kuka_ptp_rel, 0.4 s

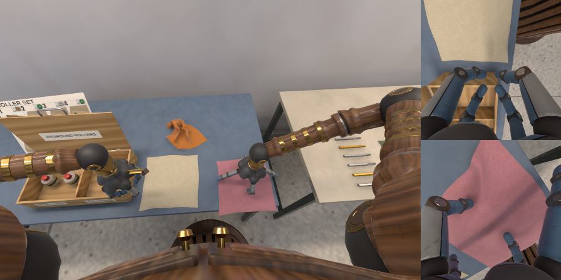R joints 48 79 -142 121 47 -57 -87, 407 -214 17, 0 0 -100, -100 1 0, 105, tips 0 -64 178, 146 0 157, -1 60 177, -146 0 157. L joints 78 86 -131 141 -126 69 -64, 359 321 158, 0 -1 -100, -71 -71 1, 33, tips 0 27 179, 27 0 179, 0 -26 178, -27 0 179. Torso joints 494. Base. Camera 103 -3 923, 52 -4 -86, -7 -100 0

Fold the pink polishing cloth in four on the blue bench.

R: PTP_REL {A1 1.75, A2 0.65, A3 -1.47, A4 1.13, A5 -1.41, A6 0.61, A7 0.01}
R: GRIP(155.7)
R: SET_thumb({thumb_x 0.0, thumb_y -2.3, thumb_z -0.2})
R: SET_middle({middle_x 1.0, middle_y 5.7, middle_z -0.6})
L: GRIP(33.5)
